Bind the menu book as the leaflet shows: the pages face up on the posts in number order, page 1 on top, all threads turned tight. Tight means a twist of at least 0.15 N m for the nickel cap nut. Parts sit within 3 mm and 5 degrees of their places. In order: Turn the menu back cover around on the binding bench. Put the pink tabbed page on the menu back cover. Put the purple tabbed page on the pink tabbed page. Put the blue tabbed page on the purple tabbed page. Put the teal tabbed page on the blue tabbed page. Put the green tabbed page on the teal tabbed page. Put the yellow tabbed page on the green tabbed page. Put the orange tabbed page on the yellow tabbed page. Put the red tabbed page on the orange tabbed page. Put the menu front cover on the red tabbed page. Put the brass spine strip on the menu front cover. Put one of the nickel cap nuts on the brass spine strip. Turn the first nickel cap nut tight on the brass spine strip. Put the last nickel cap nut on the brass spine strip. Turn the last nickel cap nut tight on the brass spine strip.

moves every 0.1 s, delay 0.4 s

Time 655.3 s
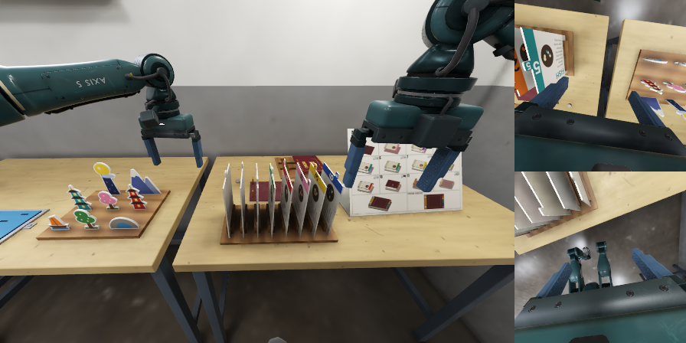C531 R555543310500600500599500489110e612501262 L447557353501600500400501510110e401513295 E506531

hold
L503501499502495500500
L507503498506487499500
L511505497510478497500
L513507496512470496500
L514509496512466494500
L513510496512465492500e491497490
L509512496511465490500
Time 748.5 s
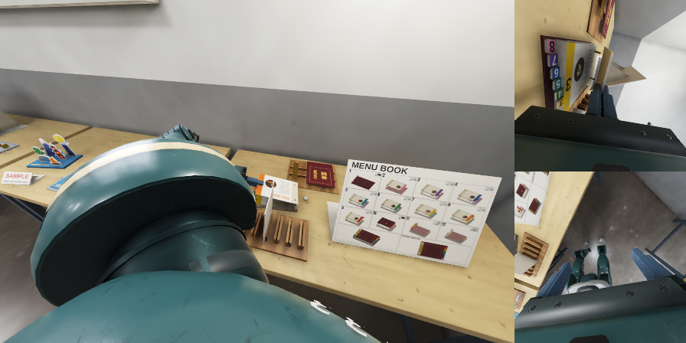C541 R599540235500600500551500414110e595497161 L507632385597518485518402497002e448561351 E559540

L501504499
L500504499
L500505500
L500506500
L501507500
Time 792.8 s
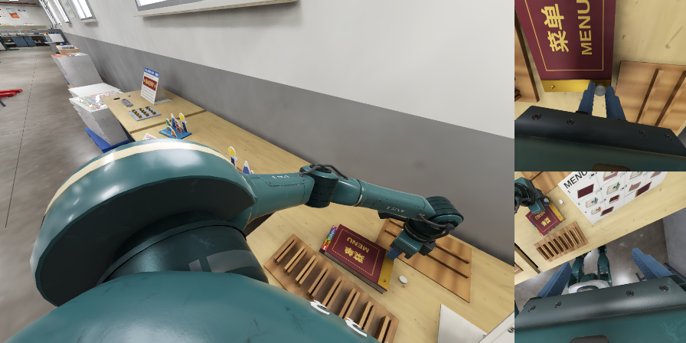C541 R599540235500600500551500414110e595497161 L607641313500600500580500560020e534572321 E559540

L500501501
hold
L500502500
L500503500
L500504500
L500504500
L500503500
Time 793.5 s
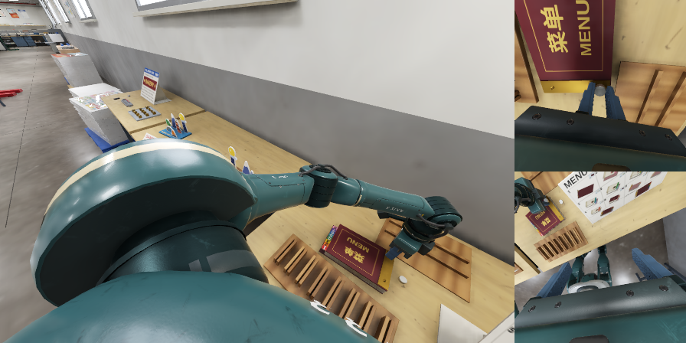C541 R599540235500600500551500414110e595497161 L607641313500600500580500560020e534572321 E559540

L500502500
hold
hold
hold
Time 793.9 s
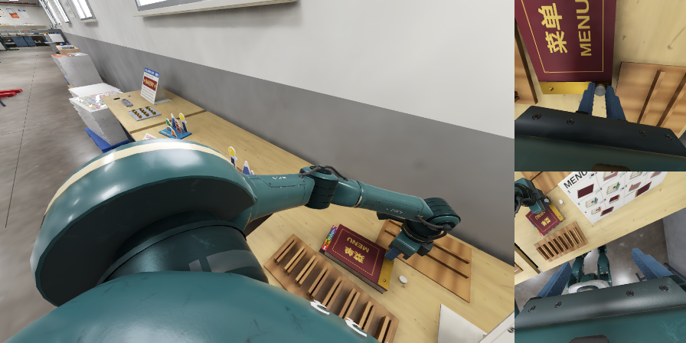C541 R599540235500600500551500414110e595497161 L607642313500600500580500560020e535572321 E559540

hold
L500502500500522500500
L500502500500545500500
L500502500501556500500
L499502500501557500500
L499502500500556500500
L499502500500556501500
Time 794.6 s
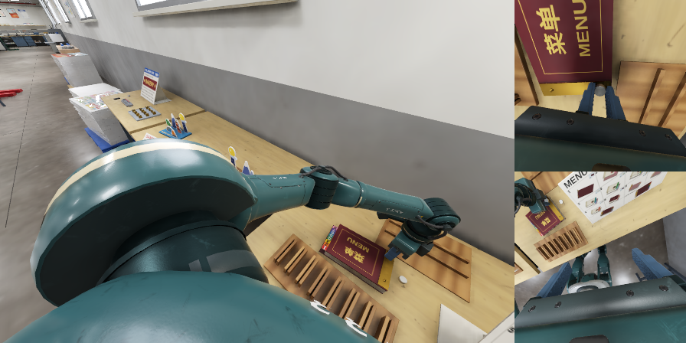C541 R599540235500600500551500414110e595497161 L607642313500600500591500542020e535572321 E559540

L498502500500557501500
L498502500501556500500
L498502501501556501500
L498502501501557501500
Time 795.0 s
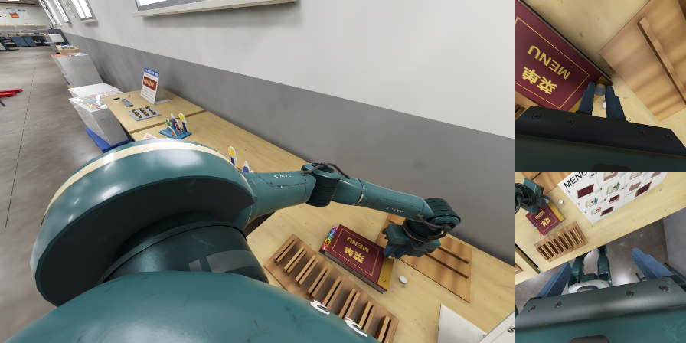C541 R599540235500600500551500414110e595497161 L607642313500600500593500463020e535570321 E559540

L498502501501557501500
L498502502501557501500
L498502502501556501500
L498502502501556501500
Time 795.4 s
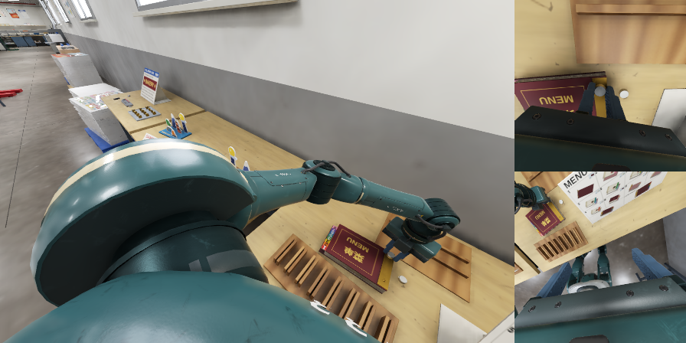C541 R599540235500600500551500414110e595497161 L608642313501600500545499411020e535569322 E559540

L499502502502556501500
L499502502502556500500
L499502502501556500500
L499502503501557500500
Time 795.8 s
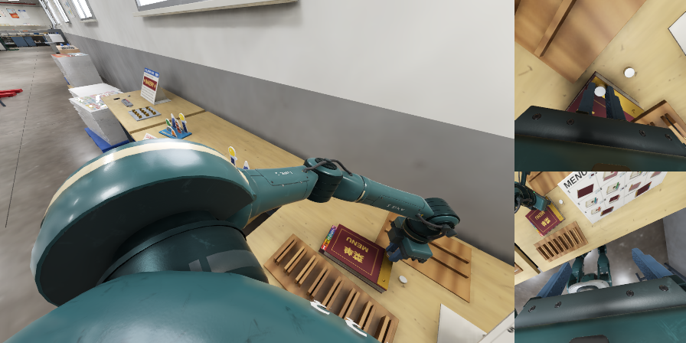C541 R599540235500600500551500414110e595497161 L607642313501600499465499406020e536568323 E559540

L500502503501557500500
L500502503501556500500
L500502502501556500500
L500502502501556500500
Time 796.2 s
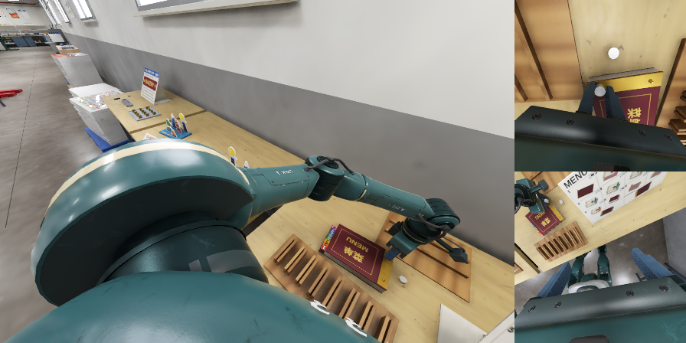C541 R599540235500600500551500414110e595497161 L607642313500600499408500461020e536566323 E559540

L501502502501557500500
L501502502501557500500
L501502501501556500500
L501502501501552500516
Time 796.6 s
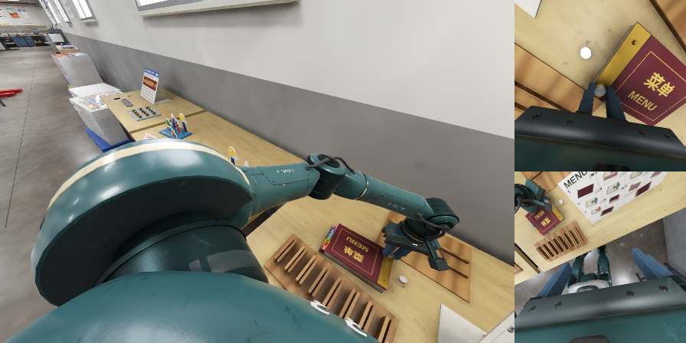C541 R599540235500600500551500414110e595497161 L607642313500600499414501550020e536565323 E559540

L501501500501534500500
L500500499501509500500
L500499500500479500500
L500499501500455500500
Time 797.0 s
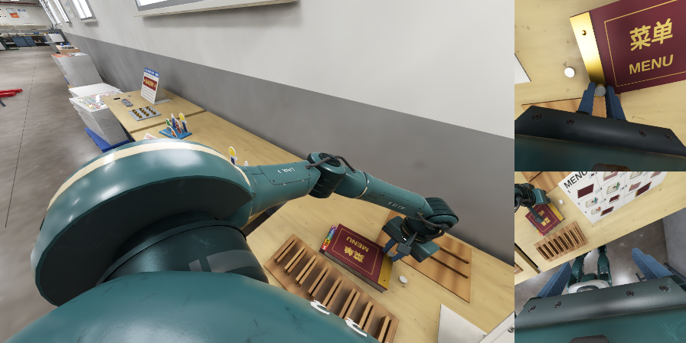C541 R599540235500600500551500414110e595497161 L607642314500600499477501597021e537565323 E559540

L500500500500445500500
L500500499500443500500
L500500499499443500500
L500500500499442499500
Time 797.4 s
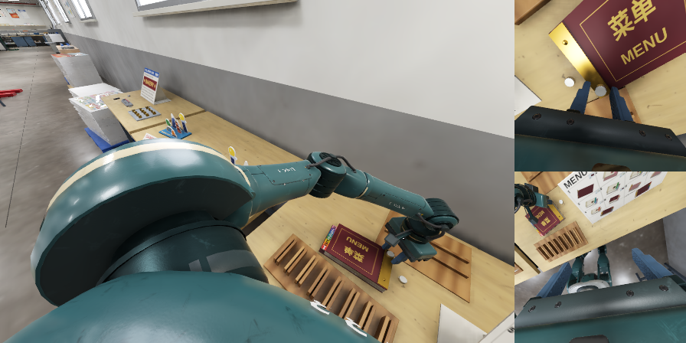C541 R599540235500600500551500414110e595497161 L607642314500600500475500597036e537565323 E559540

L500500501500443500500
L500500500500443500500
L500500499500443500500
L500500500500443499500
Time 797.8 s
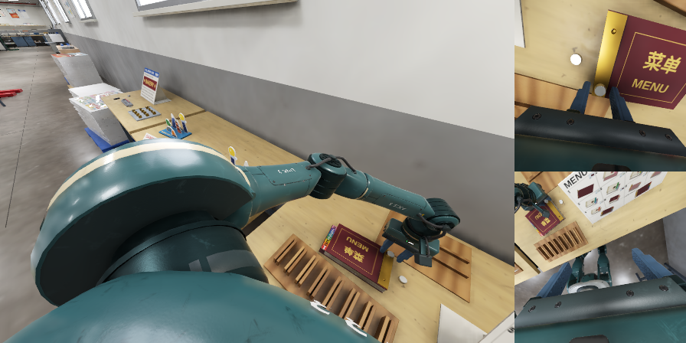C541 R599540235500600500551500414110e595497161 L607642313500600499411500546036e536565323 E559540

L500500500500443499500
L500500500499443499500
L500500500499443500500
L500500500500443500500
